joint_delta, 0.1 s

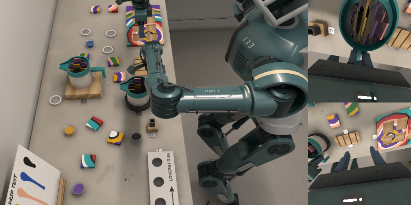R joints 99 50 -98 96 -84 88 -141, 484 -248 986, 0 0 -100, 13 -99 0, 60. L joints 91 10 -106 92 92 -75 89, 413 -19 881, -3 0 -100, 13 -99 0, 15. Torso joints 393. Base. Camera 345 828 1887, 5 -61 -79, -100 -8 0

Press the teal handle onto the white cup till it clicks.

R502501501502501502501500 L500506505505502500498513 B500500500
